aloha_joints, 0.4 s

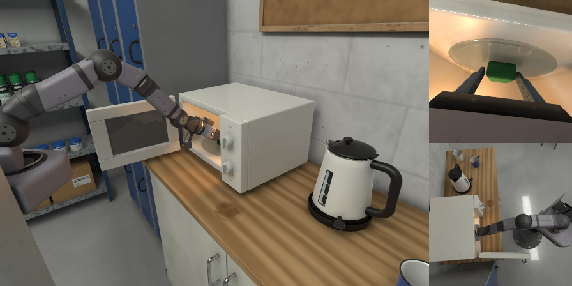R joints 45 59 82 1 -18 -1, 571 -506 976, 59 -59 -55, 71 71 0, 90. Torso joints 903. Camera -439 -641 1437, 89 17 -42, 17 -98 -4
[0.778, 1.037, 1.424, 0.022, -0.307, -0.013, 0.70, 0.903]

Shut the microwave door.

[0.777, 0.993, 1.497, 0.016, -0.319, -0.012, 0.70, 0.903]
